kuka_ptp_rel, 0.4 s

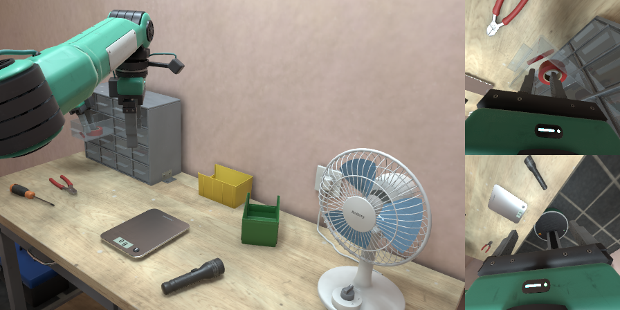R joints 107 10 -87 84 -74 98 -105, 564 49 409, 0 0 -100, 0 -100 0, 110. L joints -37 57 58 100 73 -95 148, 341 725 188, 26 -3 -97, 24 97 4, 33. Torso joints 766. Camera 644 -815 713, 14 91 -38, 99 -13 4

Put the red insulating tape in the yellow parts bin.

L: PTP_REL {A1 0.38, A2 -0.25, A3 -1.77, A4 -0.48, A5 -0.56, A6 1.50, A7 -0.14}
